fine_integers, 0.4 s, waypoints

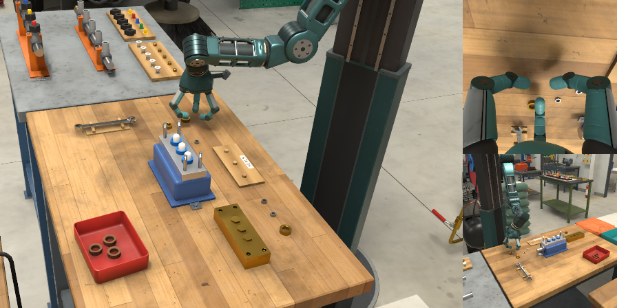R 321 -317 30, 0 0 -100, 85 53 0, 36, tips 0 -26 137, 23 13 136, -23 13 136. Base. Camera 1417 469 807, -72 -43 -55, -56 82 9
32149,-31713,2961,15222,27467,8,3609,0,-2608,13672,2284,1319,13606,-2302,1329,13608,0,0,0

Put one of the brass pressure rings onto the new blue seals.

31524,-35315,2094,16687,26600,-50,3638,0,-2601,13672,2316,1349,13599,-2275,1325,13601,-2,0,1
